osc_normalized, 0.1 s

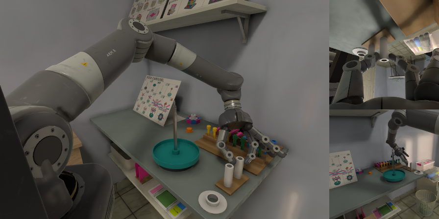R 293 -494 81, -56 7 -83, -19 -98 4, 21, tips 0 -24 176, 30 124 157, 0 21 178, -30 124 157. Base. Camera -177 -198 444, 94 -9 -33, -11 -99 -4

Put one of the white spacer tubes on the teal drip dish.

[0.000, -0.001, 0.005, 0.000, 0.000, 0.000, 0.95, 0.000, 0.039, -0.021, 0.000, -0.009, 0.005, 0.000, -0.052, -0.035, 0.000, -0.013, 0.013, 0.000, 0.000, 0.000]
